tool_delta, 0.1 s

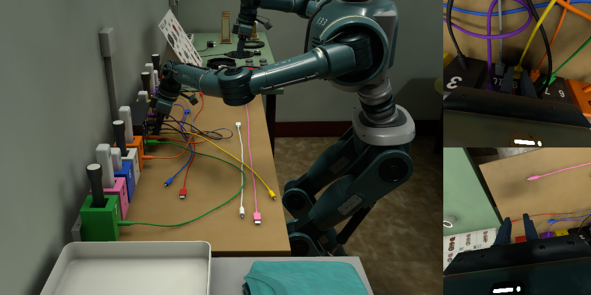R 58 458 1777, -21 98 0, 1 1 -100, 26. L -221 599 1380, -35 94 0, -1 0 -100, 16. Base. Camera 638, -1 43 90, 100 2 0

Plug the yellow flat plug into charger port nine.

R500500500 L502499499500500500485
